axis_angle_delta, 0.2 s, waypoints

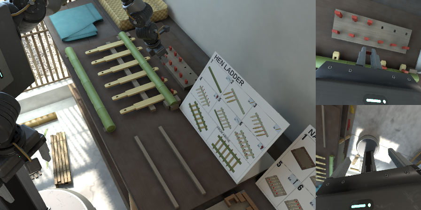R 373 -100 423, 0 0 -100, 0 -100 0, 110. L 273 777 92, 24 35 -90, 83 -56 0, 15. Base. Camera 818 -300 1092, -32 59 -74, 88 48 0

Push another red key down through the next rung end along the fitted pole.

right position: 0.1 0.0 0.0
left position: -3.2 -2.2 -0.9; rotation: -0.91 0.20 -0.35 0.2; gripper: 0.0
